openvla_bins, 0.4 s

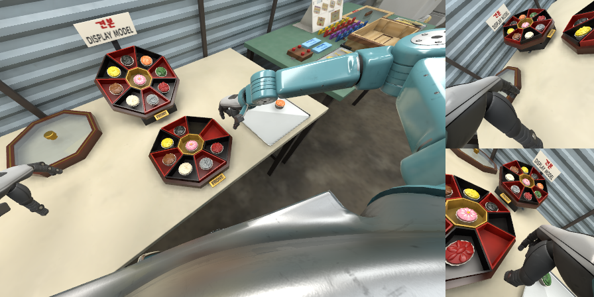R 24 -105 598, -1 54 84, -66 -63 41, 34, tips 15 13 124, 15 81 126, 7 43 74. L -482 116 431, 0 54 84, 27 81 -52, 96, tips 15 12 123, 21 -105 124, 4 -105 125. Base. Head -19 57. Camera 528, 0 -54 -84

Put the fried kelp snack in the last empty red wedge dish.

156 85 163 128 159 174 91 128 128 128 128 128 128 128 128 128 128 128 128 128 128 128 255 128 128 128 128 128 128 128 128 128 128 128 128 128 128
